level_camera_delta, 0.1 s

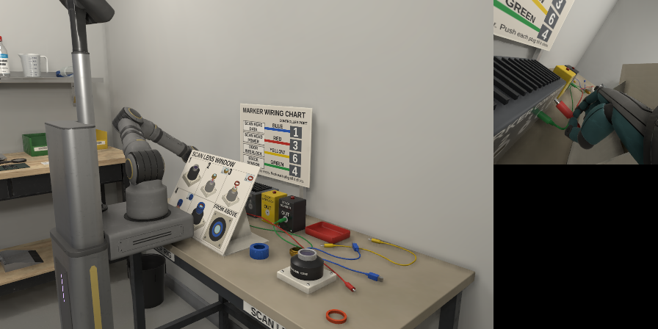R -90 438 1526, 38 92 -5, 61 -30 -74, 0, tips 15 32 90, 16 44 91, 5 37 53. Base. Camera 531, 0 21 98, 100 0 0

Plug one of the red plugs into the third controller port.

R494519505496492501500t503518487i504483486m500500500 B500500500
